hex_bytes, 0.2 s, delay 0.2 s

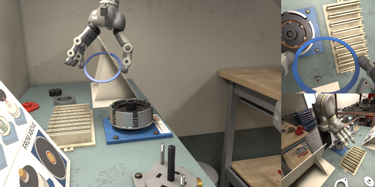R -121 132 770, -13 95 -27, -99 -12 6, 109, tips 0 -70 176, 30 94 176, 0 63 178, -30 100 174. Base. Camera 332, 0 29 96, 100 2 0

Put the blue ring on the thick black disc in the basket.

85C6A085C7D29B989D610800800800800800800800800800800800800800800800
